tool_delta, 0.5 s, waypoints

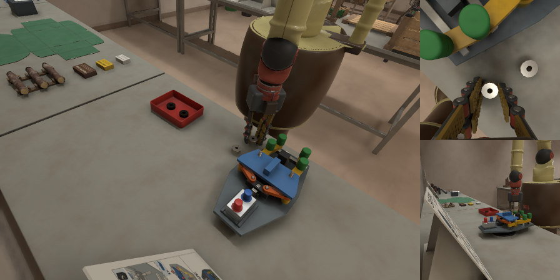R 180 480 515, 0 100 0, -99 0 -17, 28. Base. Camera 504, 6 70 71, 100 -8 0

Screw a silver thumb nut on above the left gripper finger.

R537498404500501479489 B500500500
